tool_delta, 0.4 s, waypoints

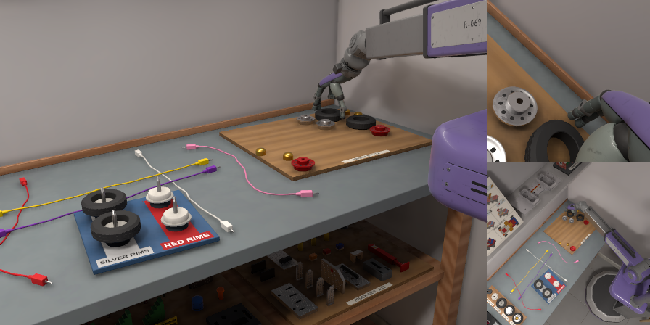R 242 410 1423, 0 100 0, -58 0 81, 93, tips 15 -7 122, 24 101 120, 7 101 123, -8 31 78, -19 32 70. Base. Camera 447, -1 37 93, 100 3 0

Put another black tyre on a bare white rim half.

R500500509500500500485t500508500i500494502m500493500r500500499l500500500
